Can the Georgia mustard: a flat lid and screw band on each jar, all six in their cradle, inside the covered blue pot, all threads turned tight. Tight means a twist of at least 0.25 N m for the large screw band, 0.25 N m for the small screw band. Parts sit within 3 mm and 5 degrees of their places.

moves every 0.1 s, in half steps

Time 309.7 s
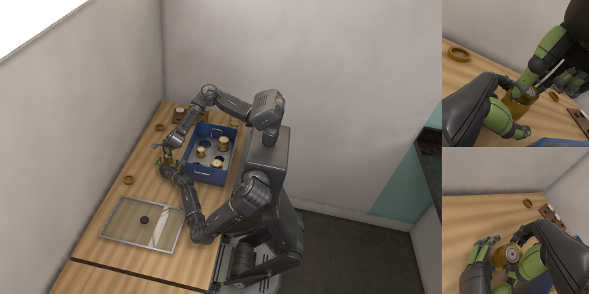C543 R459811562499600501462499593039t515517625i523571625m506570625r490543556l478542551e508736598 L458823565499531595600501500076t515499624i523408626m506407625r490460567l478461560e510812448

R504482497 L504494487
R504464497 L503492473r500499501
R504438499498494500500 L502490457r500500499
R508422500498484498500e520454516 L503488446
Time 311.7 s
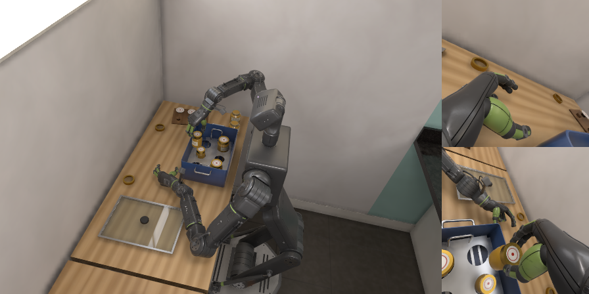C543 R496779571500600499421499439039t514517625i523571625m506570625r490543556l478542551e567735639 L459820548500530595600501500076t515499624i523408626m506407625r490460566l478461560e511808431

R555498511500434500500
R555498509500434500500
R557498509500434500500
R557498511500434500500
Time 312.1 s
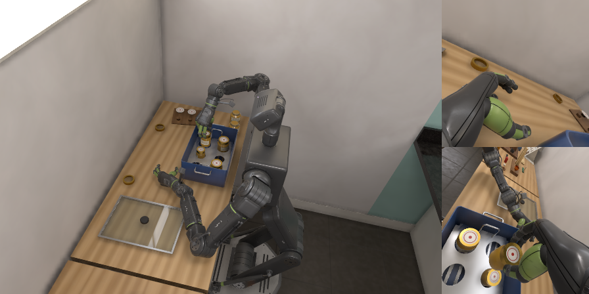C543 R508779574500600499458499409039t514517625i523571625m506570625r490543556l478542551e575740640 L459820548500530595600501500076t515499624i523408626m506407625r490460566l478461560e511808431

R555498511500434500500
R555498511502434500500
R557502511502434500500e498496498
R555506511502438498500e498496500
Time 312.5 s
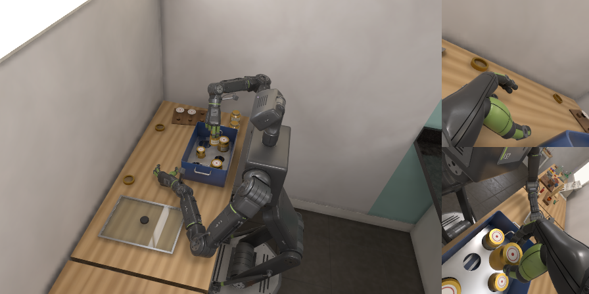C543 R519780577500600499505499400039t514517625i523571625m506570625r490543556l478542551e577741640 L459820548500530595600501500076t515499624i523408626m506407625r490460566l478461560e511808431

R553518512500448498500e504502499
R549536509500458500500 L502498498
R536556505502474500500
R518570500
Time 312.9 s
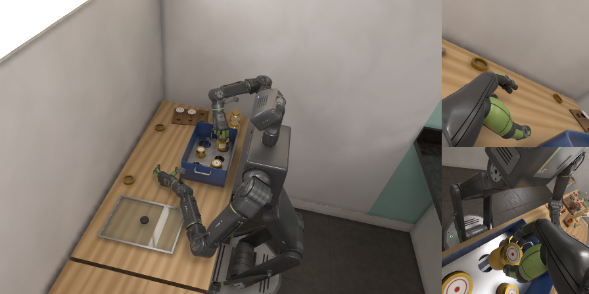C543 R528790579500600499530499405039t514517625i523571625m506570625r490543556l478542551e579743640 L459820548500530595600501500076t515499624i523408626m506407625r490460566l478461560e511808431

R506568499
R502560498500500500500
R500548498
R502534498
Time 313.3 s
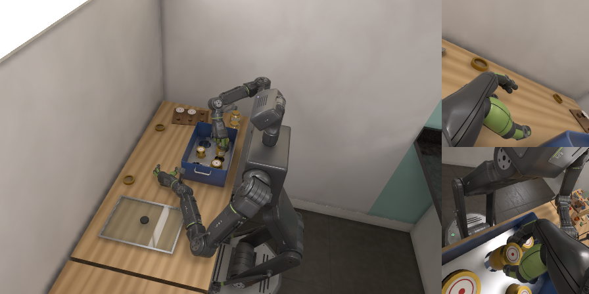C543 R528802579501600499530499405039t514517625i523571625m506570625r490543556l478542551e579745641 L459820548500530595600501500076t515499624i523408626m506407625r490460566l478461560e511808431

R502516498
hold
hold
R501496496
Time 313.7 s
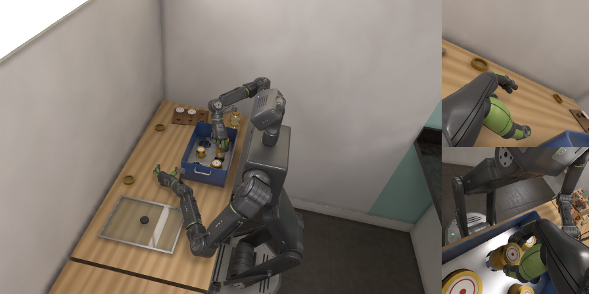C543 R528804579500600499530499405039t514517625i523571625m506570625r490543556l478542551e579746641 L459820548500530595600501500076t515499624i523408626m506407625r490460566l478461560e511808431

hold
hold
L501498496
R501496496
hold
